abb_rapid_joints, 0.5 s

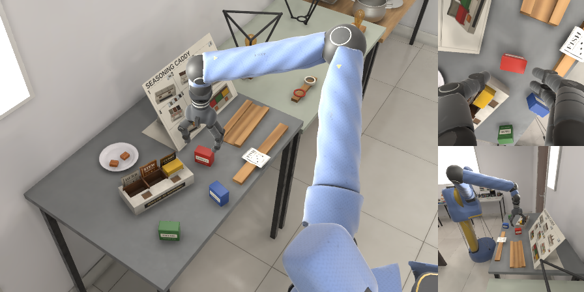R joints 6 119 -23 106 -66 23 -71, 493 -784 118, 1 1 -100, -99 10 -1, 82, tips 0 -53 177, 15 52 178, -15 51 178. Torso joints 609. Base. Camera 217 375 1333, 12 -68 -72, -98 -18 0
MoveAbsJ [6.3,118.6,-22.9,105.9,-66.4,23.0,-70.7], vmax, fine, tool0;
g_MoveTo 82.5;
Set_thumb [0.0,-53.5,176.7];
Set_index [15.2,51.6,177.9];
Set_middle [-15.2,51.4,178.2];
Set_torso [608.7];
Set_base [0.0,0.0,0.0];

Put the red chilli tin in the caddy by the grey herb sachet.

MoveAbsJ [6.7,117.8,-24.2,105.3,-66.9,21.8,-65.6], vmax, fine, tool0;
g_MoveTo 83.0;
Set_thumb [0.0,-53.0,176.7];
Set_index [15.2,51.4,177.9];
Set_middle [-15.2,51.3,178.2];
Set_base [-0.1,0.0,0.0];
